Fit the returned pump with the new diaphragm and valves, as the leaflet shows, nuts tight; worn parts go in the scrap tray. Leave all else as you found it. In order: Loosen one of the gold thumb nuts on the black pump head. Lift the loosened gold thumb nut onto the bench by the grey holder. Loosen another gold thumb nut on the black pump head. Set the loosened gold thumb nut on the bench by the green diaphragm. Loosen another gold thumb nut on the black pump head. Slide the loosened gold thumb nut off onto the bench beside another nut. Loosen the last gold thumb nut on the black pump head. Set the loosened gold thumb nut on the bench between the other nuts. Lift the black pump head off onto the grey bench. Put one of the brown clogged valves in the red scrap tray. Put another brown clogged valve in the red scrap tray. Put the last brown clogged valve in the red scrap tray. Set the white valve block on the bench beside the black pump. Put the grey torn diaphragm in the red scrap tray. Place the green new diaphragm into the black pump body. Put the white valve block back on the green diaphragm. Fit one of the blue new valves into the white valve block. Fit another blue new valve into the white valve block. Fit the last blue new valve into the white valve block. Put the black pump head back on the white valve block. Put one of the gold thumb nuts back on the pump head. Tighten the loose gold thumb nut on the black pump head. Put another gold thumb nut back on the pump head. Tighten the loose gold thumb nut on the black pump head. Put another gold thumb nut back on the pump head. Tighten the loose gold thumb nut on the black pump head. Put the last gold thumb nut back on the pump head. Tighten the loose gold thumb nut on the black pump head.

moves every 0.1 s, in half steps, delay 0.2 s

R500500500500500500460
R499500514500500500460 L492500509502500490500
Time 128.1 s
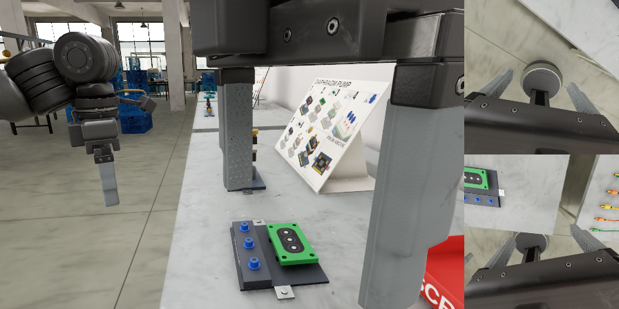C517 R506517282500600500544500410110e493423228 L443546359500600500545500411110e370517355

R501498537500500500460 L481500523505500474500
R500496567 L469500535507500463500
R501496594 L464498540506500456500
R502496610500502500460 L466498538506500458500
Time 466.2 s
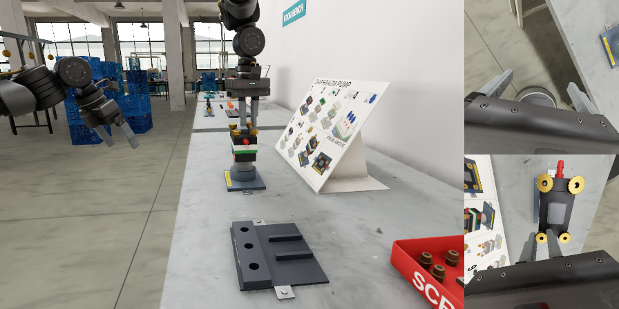C517 R508534438500600500404500473020e500441382 L421545432532591527581488443110e347521370

R500500500500626500500e496508501
R500500500500624500500
R500500500500624500500e500498500
R500500500500626500500
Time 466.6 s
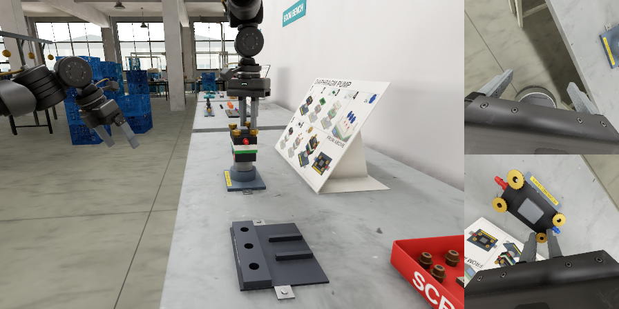C517 R508534438500600500419500558020e499444382 L421545432532591527581488443110e347521370

R500500500500626500500e502498498
R500498500500626500500
R500498500500626500500e502496500
R500498500500626500500e500496500
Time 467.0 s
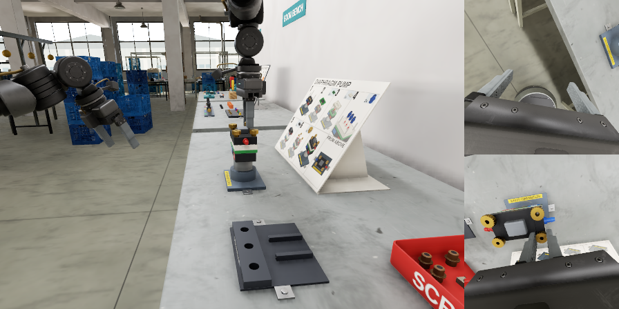C517 R508534438500600500493500600020e499445382 L421545432532591527581488443110e347521370

R500498500500626500500e500496500
R500498500500628500500e500498502
R500498500500626500500
R500498500500626500500e500498502
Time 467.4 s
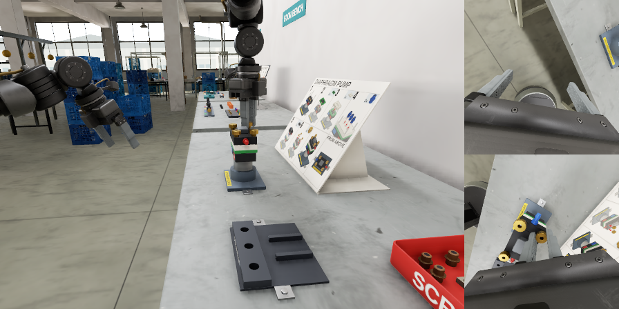C517 R508534438500600500572500569020e499444382 L421545432532591527581488443110e347521370

R500498500500626500500
R500498500500626500500e500496500
R500498500500626500500e502496500
R500498500500616500510
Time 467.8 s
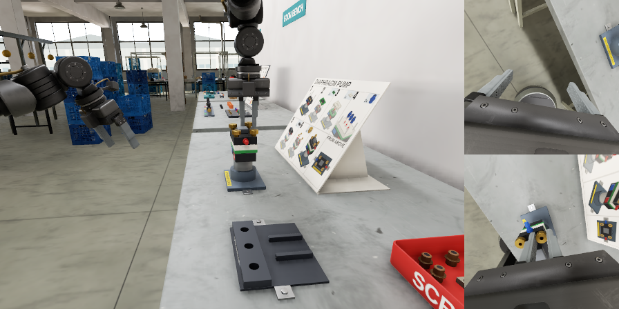C517 R508534438500600500599500487020e499445382 L421545432532591527581488443110e347521370

R500498500500576500506
hold
R498500498500506500500
R498500498500492500500
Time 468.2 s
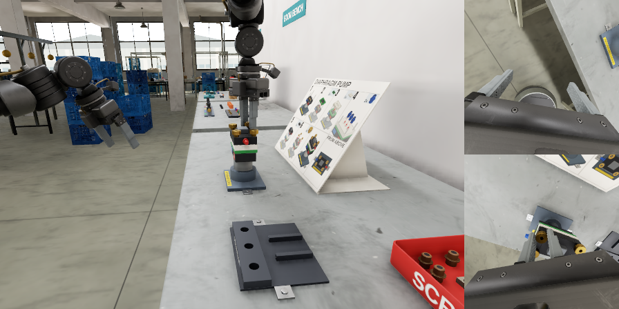C517 R508534439500600500563500422030e499445382 L421545432532591527581488443110e347521370

R500500500500450500500
R500500500500404500500
R500500500500378500500
R500498500500372500500e508474501
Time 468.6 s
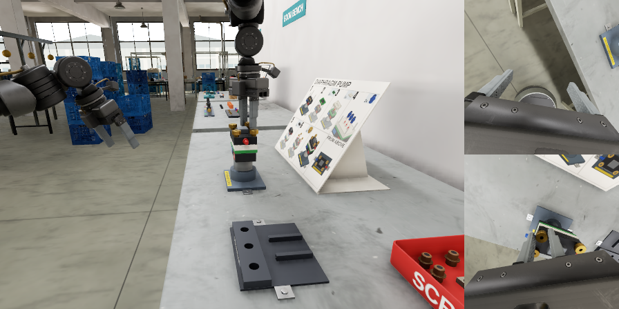C517 R508534438500600500571500429026e499445382 L421545432532591527581488443110e347521370

R500498500500372500500
R498500500500374500500
R498500500500374500500
R500500500500374500500
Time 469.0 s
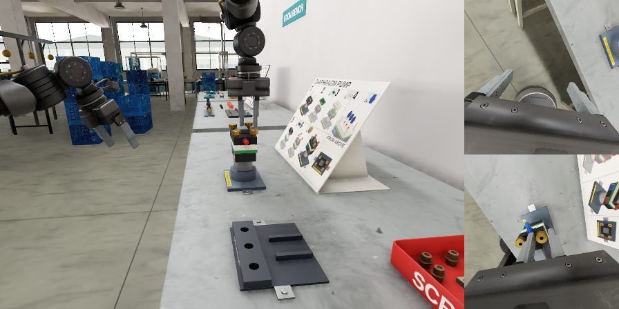C517 R508534438500600500600500509026e501440382 L421545432532591527581488443110e347521370

R500500500500372500500e500488500
R500498500500372500500e500498498
R500500500500372500500
R502500500500374500500e500498500
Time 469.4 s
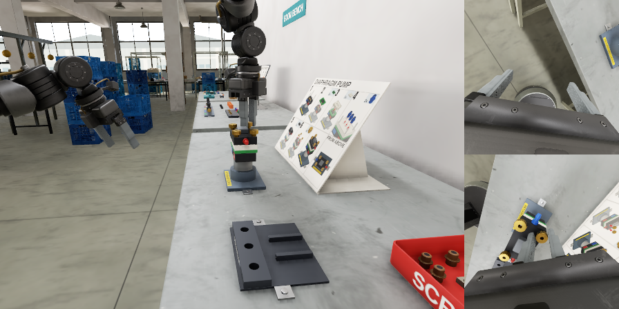C517 R508534438500600500555500583026e501437383 L421545432532591527581488443110e347521370

R500500500502374500500e503502496 Le497498504
R500500500502374500500e505506497
R500500498500374500500e500500498
R500500498500372500500e500500500
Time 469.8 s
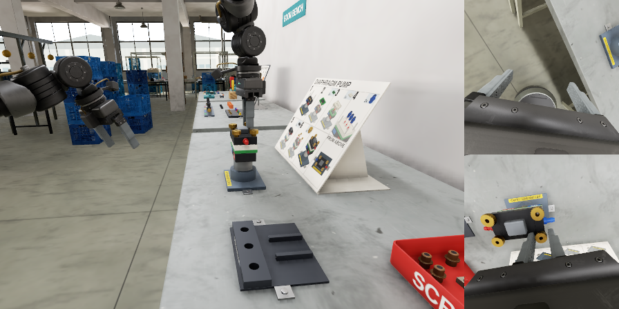C517 R508534439500600500469500595026e501437383 L421545432532591527581488443110e347521370

R500498500500372500500e500500500
R500498500500372500500e498498500
R498502500500372500500e498500500
R500500500500374500500e498500500
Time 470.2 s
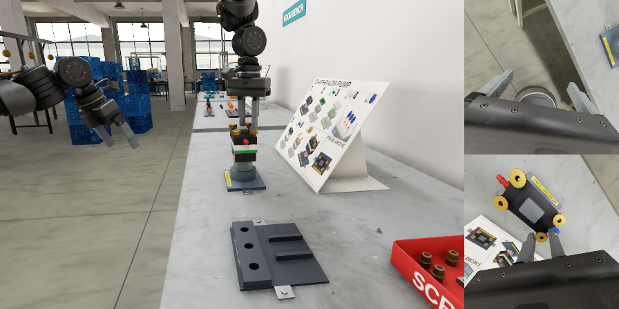C517 R508534438500600500406500535026e501436383 L421545432532591527581488443110e347521370

R500500500500372500500e498502500
R500500500500374500500e500500502
R500500500500372500500e500498500
R500500500500374500500
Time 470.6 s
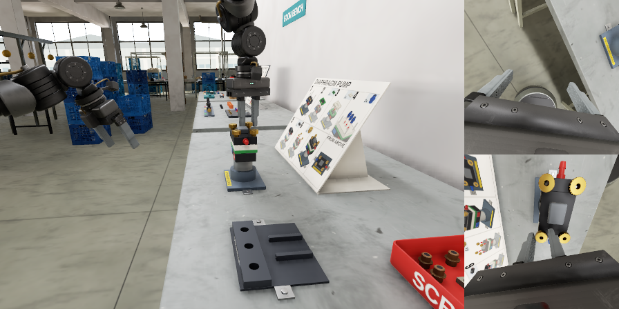C517 R508534438500600500414500449026e501437383 L421545432532591527581488443110e346521370

R500498500500372500500
R500500500500380500474
R500498500500422502500
hold
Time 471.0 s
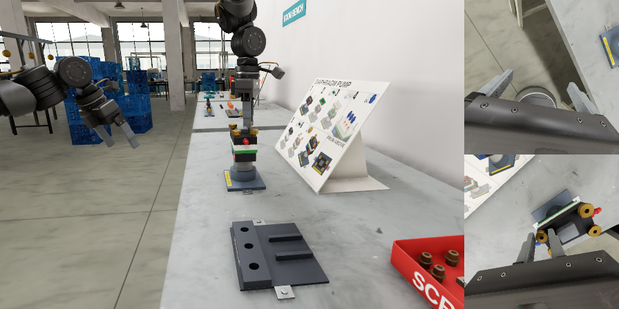C517 R508534438500600500487500401026e501434383 L421545432532591527581488443110e347521370

R500498500500496500500
hold
hold
R500498500500550500500
